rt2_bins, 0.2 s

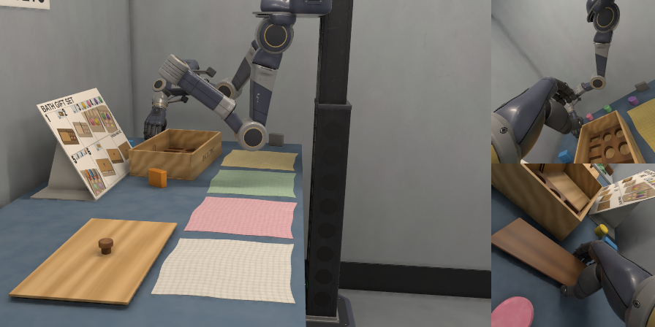R 546 -259 16, 0 0 -100, 2 100 0, 63, tips 16 9 124, 21 87 125, 4 87 125, -12 88 121, -27 83 110. L 344 60 289, -1 -70 -71, 1 71 -70, 40, tips 15 -19 124, 21 -74 125, 4 -75 125, -12 -75 122, -28 -77 109. Base. Camera 34 1750 475, 8 -96 -26, -100 -8 2

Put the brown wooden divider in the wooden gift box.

0 128 128 128 128 128 128 126 128 128 128 128 128 128 128 128 128 128 128 128 128 128 128 128 128 128 128 128 128 148 128 128 128 128 128 128 128 128 128 128 128 128 128 128 128 128 128 128
